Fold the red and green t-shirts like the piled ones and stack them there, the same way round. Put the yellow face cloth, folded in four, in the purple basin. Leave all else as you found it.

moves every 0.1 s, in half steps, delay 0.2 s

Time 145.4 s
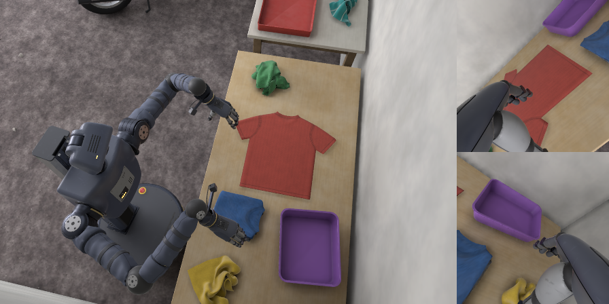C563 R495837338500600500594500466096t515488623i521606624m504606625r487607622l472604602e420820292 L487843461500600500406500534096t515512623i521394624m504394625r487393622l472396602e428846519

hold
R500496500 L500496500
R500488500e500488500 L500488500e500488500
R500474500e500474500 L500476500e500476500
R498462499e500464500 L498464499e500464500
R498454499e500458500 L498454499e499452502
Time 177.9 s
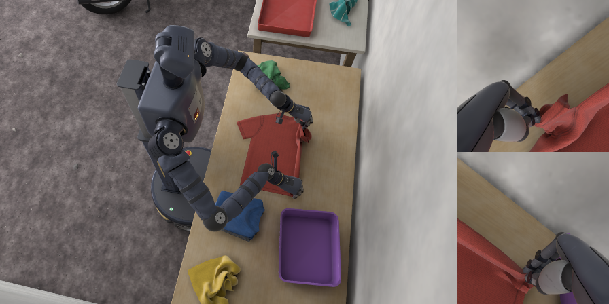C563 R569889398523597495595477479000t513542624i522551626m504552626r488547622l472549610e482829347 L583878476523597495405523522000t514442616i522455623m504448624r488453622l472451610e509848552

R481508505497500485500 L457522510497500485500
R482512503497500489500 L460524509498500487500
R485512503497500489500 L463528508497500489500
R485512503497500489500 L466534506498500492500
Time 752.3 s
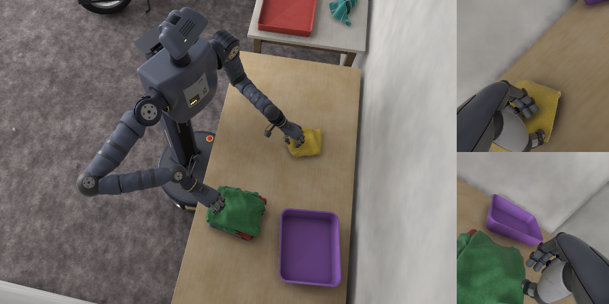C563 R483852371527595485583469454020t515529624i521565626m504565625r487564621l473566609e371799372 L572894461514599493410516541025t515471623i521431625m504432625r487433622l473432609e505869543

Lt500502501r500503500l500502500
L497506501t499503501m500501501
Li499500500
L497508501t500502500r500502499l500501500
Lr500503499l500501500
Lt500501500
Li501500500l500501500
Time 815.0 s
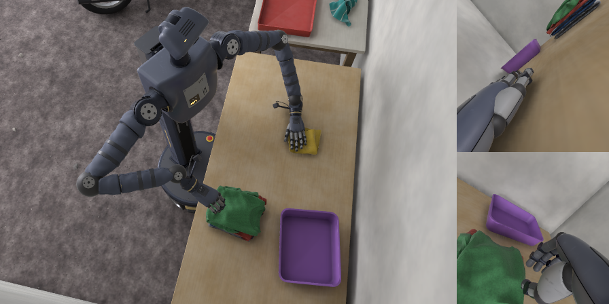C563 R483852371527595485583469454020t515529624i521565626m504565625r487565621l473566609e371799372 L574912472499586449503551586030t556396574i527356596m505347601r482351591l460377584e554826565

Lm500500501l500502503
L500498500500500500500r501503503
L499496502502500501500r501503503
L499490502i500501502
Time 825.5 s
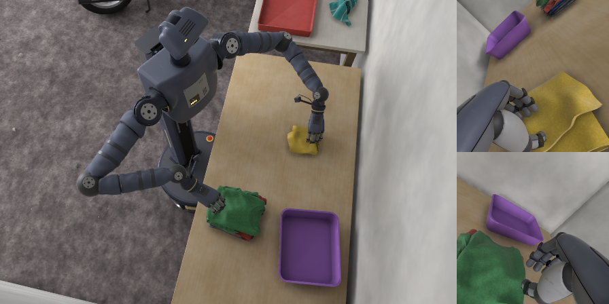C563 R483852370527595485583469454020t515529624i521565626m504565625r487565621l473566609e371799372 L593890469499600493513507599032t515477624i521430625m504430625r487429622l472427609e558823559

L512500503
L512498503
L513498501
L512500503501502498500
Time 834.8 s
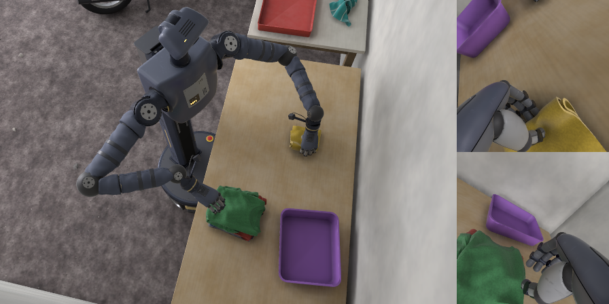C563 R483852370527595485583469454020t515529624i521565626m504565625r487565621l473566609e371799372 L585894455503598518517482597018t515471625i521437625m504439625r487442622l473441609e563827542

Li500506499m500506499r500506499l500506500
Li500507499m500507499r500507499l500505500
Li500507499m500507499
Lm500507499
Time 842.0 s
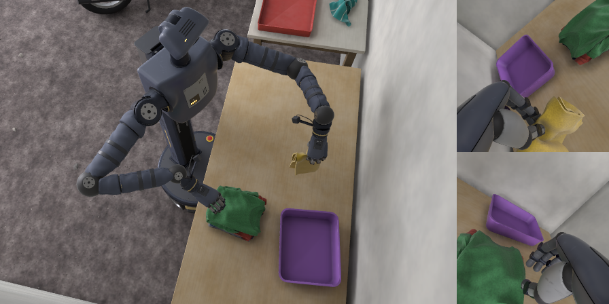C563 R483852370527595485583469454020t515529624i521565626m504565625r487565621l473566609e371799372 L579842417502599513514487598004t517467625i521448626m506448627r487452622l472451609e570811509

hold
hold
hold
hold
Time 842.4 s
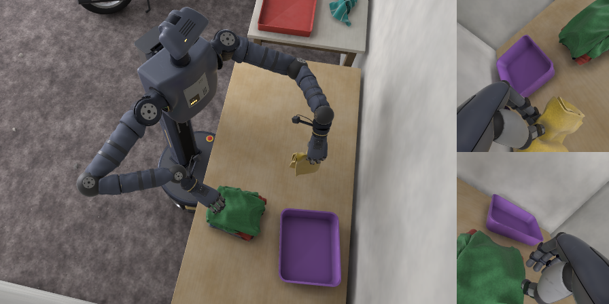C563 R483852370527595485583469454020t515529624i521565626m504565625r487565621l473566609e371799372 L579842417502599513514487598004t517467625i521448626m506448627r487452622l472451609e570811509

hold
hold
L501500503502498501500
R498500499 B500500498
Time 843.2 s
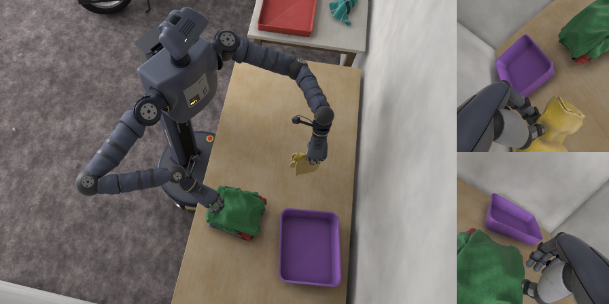C563 R481852370527595485583469453020t515529624i521565626m504565625r487565621l473566609e370799372 L579842417502599514514486598004t517467625i521448626m506448627r487452622l472451609e570811508

R496500500 L507500511 B500500492
R496500500 L508500514500496500500 B500500491
R496500500500502500500 L507500516 B500500490
R496500500 L509500517500496500500 B500500489
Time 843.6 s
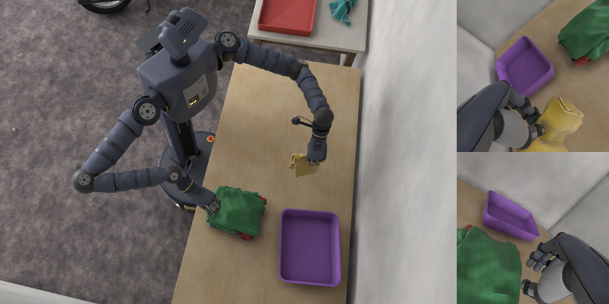C563 R478852369526595484582469451020t515529624i521565626m504565625r487565621l473566609e367798374 L578842416502599514515486598004t517467625i521448626m506449627r487452622l472451609e570811507

R496500500 L510498518500496500500 B500500488
R494500499 L511498520500496500500 B500500486
L512500523500496500500 B500500485
R496498500500502500500 L514500524501494498500 B500500485
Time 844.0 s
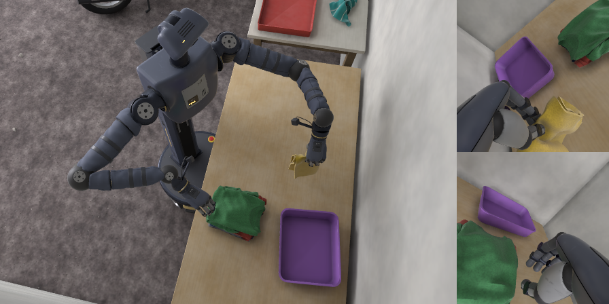C563 R472852368525595483579469447020t515529624i521565626m504565625r487565621l473566609e363798377 L578842414502599513516486598004t517467625i521448626m506449627r487452622l472451609e571811507

R496498500 L514500527501494498500 B500500484
R497500498 L517500531500494500500 B500500483
R497500498 L517500531500494500500 B500500482
R496500500 L518498532500494500500e506494534 B500500481
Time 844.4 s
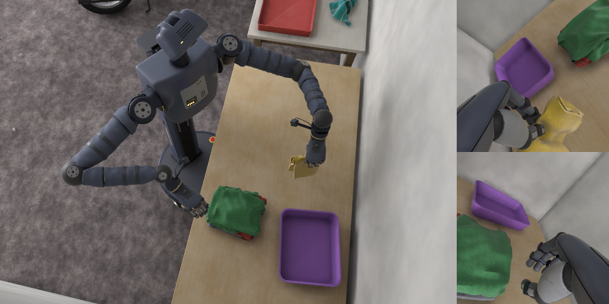C563 R466852366525595482577469444020t515529624i521565626m504565625r487565621l473566609e356797381 L577842414503599514516486598004t517467625i521448626m506449627r487452622l472451609e573812506

R496500500500502500500 L519500534500492500500e506492536 B500500480
R497500501 L521500535500492500500 B500500480
R497500501 L520500537502492501500 B500500479
R497500501 L522498538500492500500 B500500478
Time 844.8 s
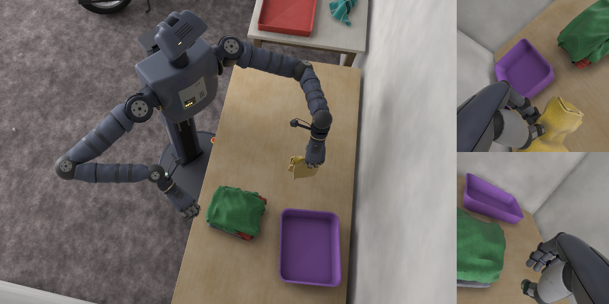C563 R458852365523595480573469439020t515529624i521565626m504565625r487565621l473566609e349796387 L577842413503599513517486598004t518467625i521448626m506449627r487452622l472451609e575811505

R496500500 L523498539500492500500 B500500478
L522500541500492500500 B500500478
L523500544500492500500 B500500477
R498500499 L524500542500490500500 B500500476
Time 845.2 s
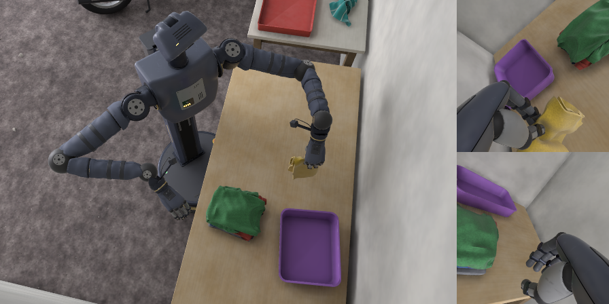C563 R448852364522595478568469433020t515529624i521565626m504565625r487565621l473566609e342796393 L576842412503599513518486598004t518467625i521448626m506449627r487452622l472451609e576810505

R497500501500502500500 L524500542502490501500 B500500476
R497500501 L525500545502492501500 B500500476
L526498546500490500500 B500500475
R498498499 L526500546500490500500 B500500475
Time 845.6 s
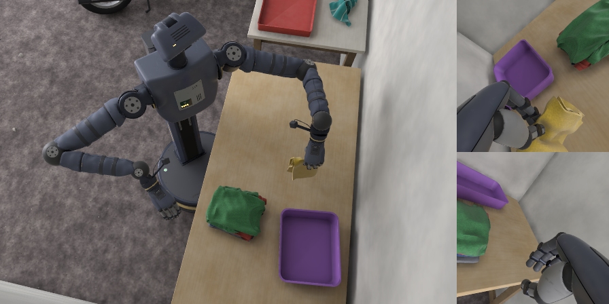C563 R438852364520595477563469428020t515529624i521565626m504565625r487565621l473566609e335796401 L576842411502599514518486597004t518467625i521448626m506449627r487452622l472451609e578809505

L526500546500490500500 B500500475
L527500548500490500500 B500500475
L527500548500490500500 B500500475
L527500548502490501500 B500500475
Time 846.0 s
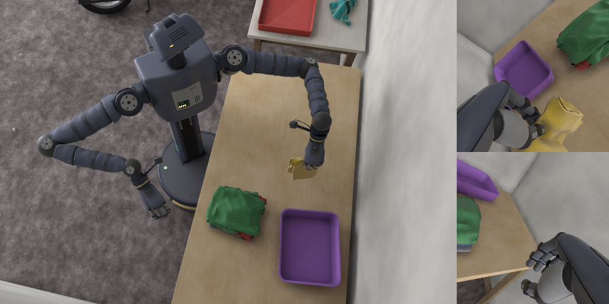C563 R428852364518595475557469424020t515529624i521565626m504565625r487565621l473566609e328795409 L575842411502599513518487597004t518467625i521448626m506449627r487452622l472451609e579807505

L528498547502490501500 B500500475
L528500547500490500500 B500500475
L525500547500490500500 B500500476
L525500547500490500500 B500500476
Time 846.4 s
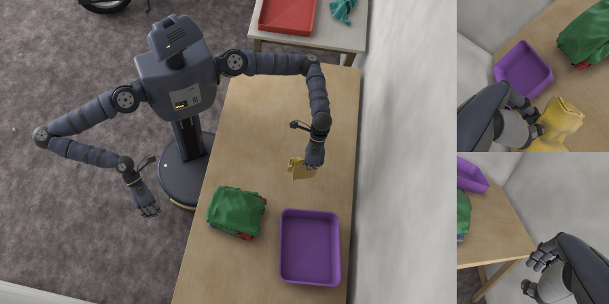C563 R418852365516595474551469420020t515529624i521565626m504565625r487565621l473566609e322795418 L576842411502599514518486597004t518467625i521448626m506449627r487452622l472451609e581803506

R502500501 L526498546500492500500 B500500476
L526498546500492500500 B500500476
L526500546500490500500 B500500477
R500500500 L525500545500490500500 B500500477
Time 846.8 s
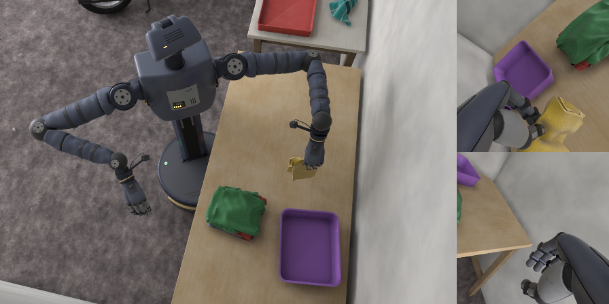C563 R409852367514595473545469416020t515529624i521565626m504565625r487565621l473566609e317796427 L575842411502599513519487597004t518467625i521448626m506449627r487452622l472451609e581796507

L525500545500490500500 B500500478
R503500499 L526500543500490500500 B500500478
R503500499500498500500 L524500542502492501500 B500500479
R503500499 L523500539502492501500 B500500480
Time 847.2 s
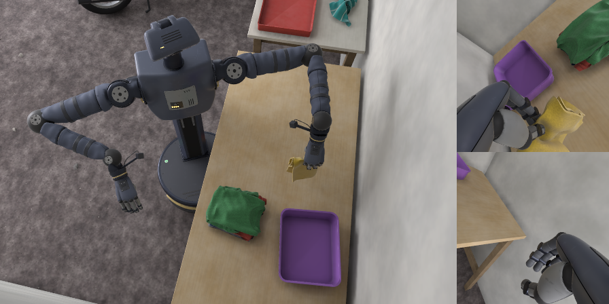C563 R400852370512595472539469413020t515529624i521565626m504565625r487565621l473566609e312796436 L576842411502599513518487598004t518467625i521448626m506449627r487452622l472451609e580788507

L523498539500492500500 B500500481
R503500499 L523500539500492500500e487472539 B500500481
R503500499 L522500538500492500500 B500500482
R503500499 L519498534500492500500 B500500483
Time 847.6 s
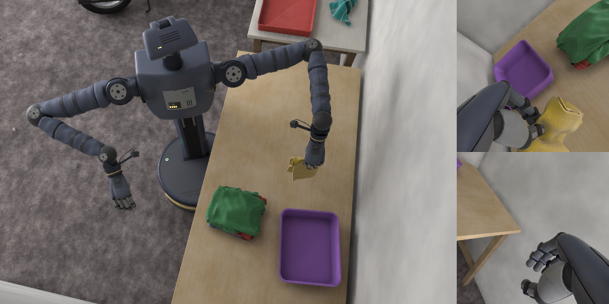C563 R393852372511595471534469411020t515529624i521565626m504565625r487565621l473566609e309796443 L576842412502599513518487597004t518467625i521448626m506449627r487452622l472451609e579780507

R504500498 L519500534501492498500 B500500484
R504500498500498500500 L520500533501494498500 B500500485
R503498499 L518500532500494500500 B500500486
R503498499 L516498528500494500500 B500500486
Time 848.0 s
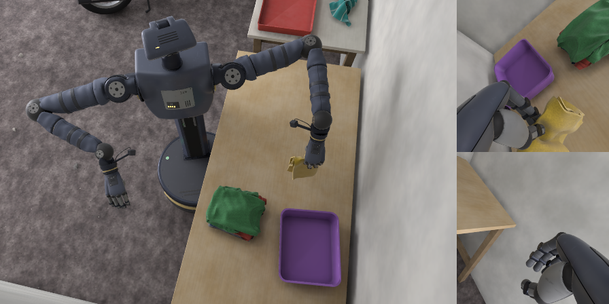C563 R388852374509595471530469410020t515529624i521565626m504565625r487565621l473566609e307797449 L576842412503599513517486598004t518467625i521448626m506449627r487452622l472451609e577775506

R504500500 L514500527500494500500 B500500487
R504502498 L514500524500494500500 B500500489
R504500498500498500500 L514500524500494500500 B500500490
R505500499 L514498524500496500500 B500500491
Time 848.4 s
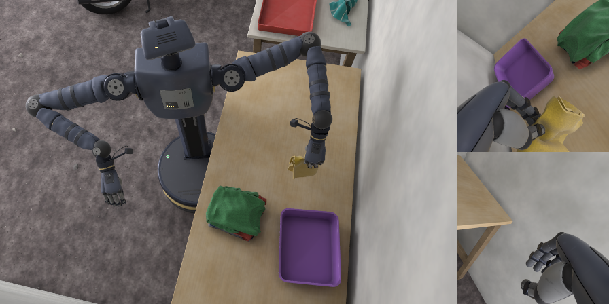C563 R384852376508595470527469409020t515529624i521565626m504565625r487565621l473566609e305797455 L577842413503599513517487598004t518467625i521448626m506449627r487452622l472451609e575771506

R505500499 L513498521500496500500 B500500492
R504500498 L510500518502496501500 B500500494
R504500498500498500500 L508500514502496501500 B500500495
R504500498 L507500511 B500500496
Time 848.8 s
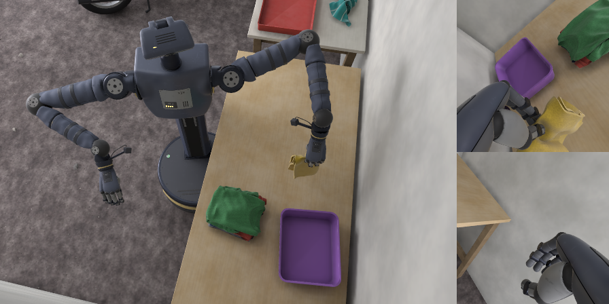C563 R382852377508595470525469408020t515529624i521565626m504565625r487565621l473566609e305798457 L577842414502599513516487598004t518467625i521448626m506449627r487452622l472451609e573768506

R504500498 L506500510500498500500 B500500496
R503500499 L504500509
R504500500 L505500512500498500500
R505500499500498500500 L507500516500496500500 B501500500
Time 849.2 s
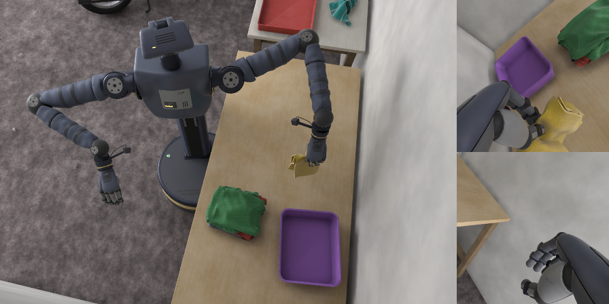C563 R381852378508595470525469408020t515529624i521565626m504565625r487565621l473566609e304799458 L578842415502599514516486598004t517467625i521448626m506449627r487452622l472451609e572767506

R504498498 L507498516 B503500500
L502498513 B504500500
L498500511 B506500501
L499500513 B508500501
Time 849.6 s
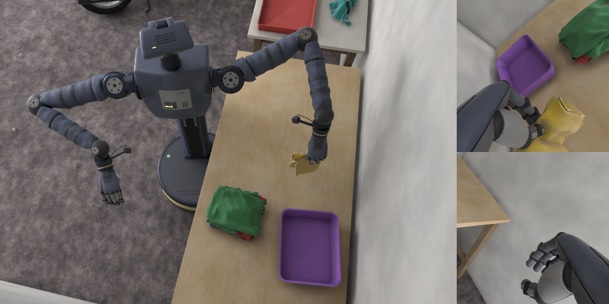C563 R382852377508595470526469408020t515529624i521565626m504565625r487565621l473566609e305799457 L579842417502599513514486598004t517467625i521448626m506449627r487452622l472451609e571766508

L499500518 B509500500
L499500521 B510500500
R500500500 L500500523 B512500500
L499500525 B513500500
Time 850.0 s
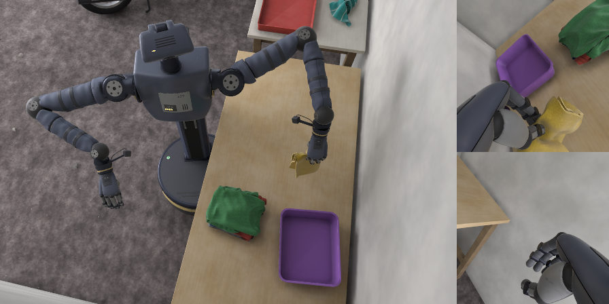C563 R382852373508595470526469408020t515529624i521565626m504565625r487565621l473566609e305799454 L579842417502599514514486598004t517467625i521448626m506449627r487452622l472451609e570765507

L498500527 B514500500
L497500528 B515500500
L498498531 B516500500
L498500531 B516500500
